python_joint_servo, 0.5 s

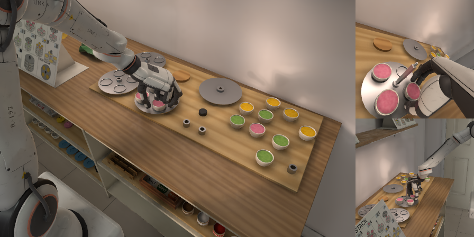R joints -22 17 117 -67 51 93, 605 95 904, 1 0 -100, 71 -71 1, 61, tips 21 25 177, 34 107 178, 9 107 178, -15 59 83, -32 57 76. Torso joints 505. Base. Camera 55 -348 1514, 60 39 -70, 55 -83 1
arm.servo_j([-0.383, 0.304, 2.033, -1.175, 0.884, 1.632])
arm.gripper.move(0.061)
arm.move_thumb(0.021, 0.025, 0.177)
arm.move_index(0.034, 0.107, 0.178)
arm.move_middle(0.009, 0.107, 0.178)
arm.move_ring(-0.015, 0.059, 0.083)
arm.move_little(-0.032, 0.057, 0.076)
torso.move(0.505)
base.move(0.000, 0.000, 0.000)

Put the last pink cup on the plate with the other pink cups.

arm.servo_j([-0.370, 0.243, 2.014, -1.127, 0.934, 1.518])
arm.gripper.move(0.062)
arm.move_thumb(0.021, 0.024, 0.177)
arm.move_middle(0.009, 0.108, 0.178)
arm.move_ring(-0.015, 0.058, 0.091)
arm.move_little(-0.030, 0.056, 0.082)
